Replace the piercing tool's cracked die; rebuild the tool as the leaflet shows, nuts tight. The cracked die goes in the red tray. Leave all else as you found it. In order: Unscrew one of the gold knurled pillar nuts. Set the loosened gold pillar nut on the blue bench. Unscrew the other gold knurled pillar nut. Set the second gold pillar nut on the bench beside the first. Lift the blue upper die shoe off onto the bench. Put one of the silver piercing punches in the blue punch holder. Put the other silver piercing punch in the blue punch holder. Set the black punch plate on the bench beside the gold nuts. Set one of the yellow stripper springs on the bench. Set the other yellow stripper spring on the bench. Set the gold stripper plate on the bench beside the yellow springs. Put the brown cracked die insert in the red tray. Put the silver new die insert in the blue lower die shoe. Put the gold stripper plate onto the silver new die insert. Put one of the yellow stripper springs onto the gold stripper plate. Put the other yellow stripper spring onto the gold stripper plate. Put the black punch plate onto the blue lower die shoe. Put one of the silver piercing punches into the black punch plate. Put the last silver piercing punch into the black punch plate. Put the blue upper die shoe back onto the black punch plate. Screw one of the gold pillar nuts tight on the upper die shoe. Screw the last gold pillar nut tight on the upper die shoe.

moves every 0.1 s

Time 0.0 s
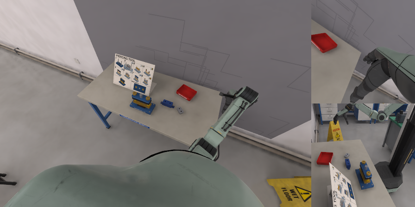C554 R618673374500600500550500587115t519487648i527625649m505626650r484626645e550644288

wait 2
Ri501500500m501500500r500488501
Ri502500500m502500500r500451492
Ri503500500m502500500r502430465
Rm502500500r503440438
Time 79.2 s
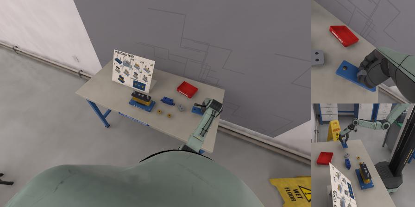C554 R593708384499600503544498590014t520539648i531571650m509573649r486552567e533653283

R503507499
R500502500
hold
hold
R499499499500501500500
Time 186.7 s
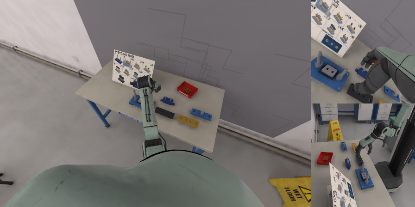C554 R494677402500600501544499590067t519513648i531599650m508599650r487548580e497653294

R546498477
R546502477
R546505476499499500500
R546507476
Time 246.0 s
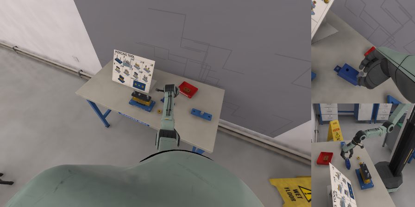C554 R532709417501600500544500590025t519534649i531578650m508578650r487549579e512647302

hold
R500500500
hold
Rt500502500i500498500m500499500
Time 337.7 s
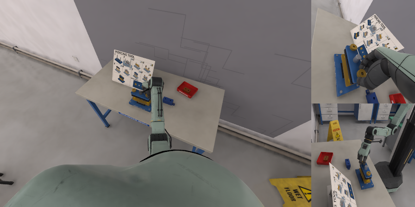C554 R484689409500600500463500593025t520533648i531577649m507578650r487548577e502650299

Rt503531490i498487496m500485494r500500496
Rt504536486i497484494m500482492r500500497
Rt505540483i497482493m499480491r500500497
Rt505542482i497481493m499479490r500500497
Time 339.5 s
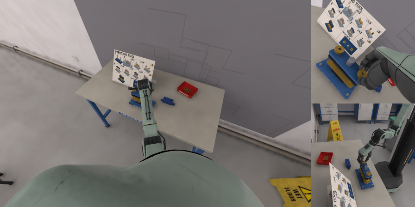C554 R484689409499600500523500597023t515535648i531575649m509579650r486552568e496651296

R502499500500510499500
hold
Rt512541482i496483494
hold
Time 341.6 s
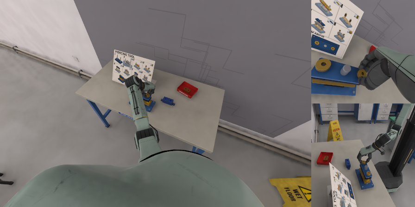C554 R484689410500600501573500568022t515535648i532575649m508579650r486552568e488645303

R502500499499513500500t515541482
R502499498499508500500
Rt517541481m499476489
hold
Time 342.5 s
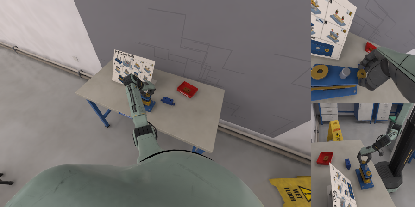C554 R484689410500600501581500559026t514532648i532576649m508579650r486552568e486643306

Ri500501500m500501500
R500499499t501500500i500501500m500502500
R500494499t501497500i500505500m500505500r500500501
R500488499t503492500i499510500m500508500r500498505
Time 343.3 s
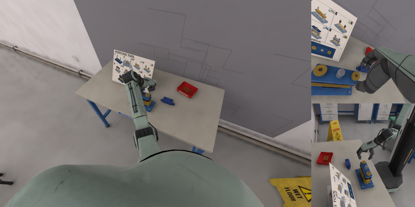C554 R484677408501600502571498570058t519518648i531595650m508596650r486548578e487645304

R502483492502482499500m500501500
R502485491502482499500
R501486490502482499500r500500501
R501486490502482499500
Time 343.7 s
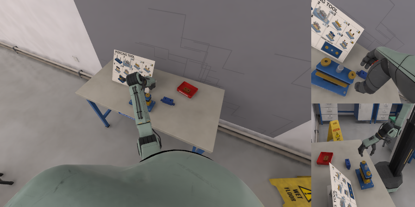C554 R484670404502600506549494587060t519516648i531596650m508596650r487549579e491650297

R501486490502483499500
R501487490502484499500
R502488490501486499500
R502490491501489499500
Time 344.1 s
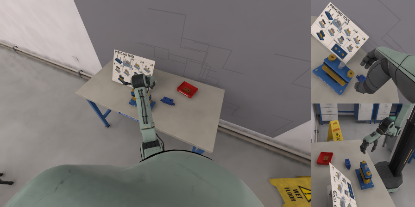C554 R485664400502600509527491596060t519516648i531596650m508596650r487549580e494654292

R501493492501491500500
R501496493500494500500
R501500495500496500500
R500503498500497500500
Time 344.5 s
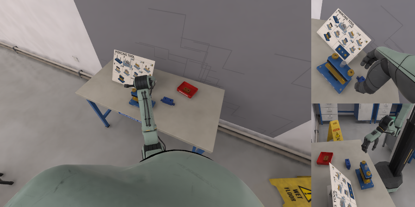C554 R485663397502599510518490598060t519516648i531596650m508596650r487549580e496655289

R500503499
hold
hold
hold
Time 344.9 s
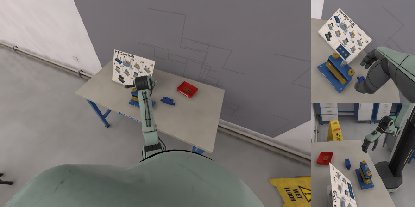C554 R485664397502599510518490598060t519516648i531596650m508596650r487549580e496655289

hold
hold
hold
hold
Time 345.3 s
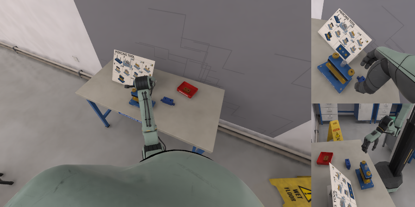C554 R485664397502599510518490598060t519516648i531596650m508596650r487549580e496655289

done
